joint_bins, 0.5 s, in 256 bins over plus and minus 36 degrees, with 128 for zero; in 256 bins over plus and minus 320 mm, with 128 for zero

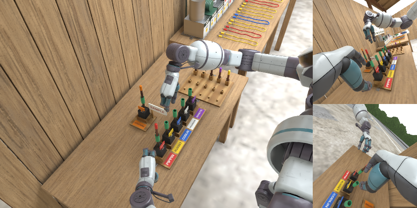R joints 75 27 -51 103 86 -83 -31, 624 48 309, 0 3 -100, -8 100 3, 22, tips 21 28 153, 22 88 155, 9 54 92. L joints 6 84 -15 116 160 -25 -86, 540 318 215, 22 -52 -83, -59 60 -54, 68, tips 21 -14 153, 30 -102 155, 6 -102 155. Torso joints 521. Base. Camera 150 735 1242, 42 -52 -74, -82 -57 -7

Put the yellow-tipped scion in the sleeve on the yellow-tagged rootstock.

111 175 151 147 152 120 103 47 128 128 128 128 128 128 128 128 128 129 128 127 128 127 128 129 147 128 128 128 128 128 128 128 128 128 128 128 128 128
